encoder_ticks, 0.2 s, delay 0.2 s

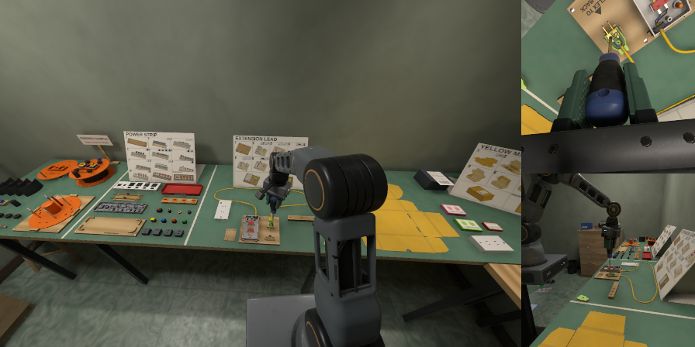R joints -8 24 103 7 61 38, 481 80 190, -14 9 -99, 56 83 0, 31. Torso joints 508. Base. Camera 24 162 745, 75 -4 -65, -6 -100 0
1957,2316,3216,2129,2744,2484,31,508,0,0,2048

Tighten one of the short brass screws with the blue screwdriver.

1963,2309,3230,2148,2723,2601,22,508,0,0,2048
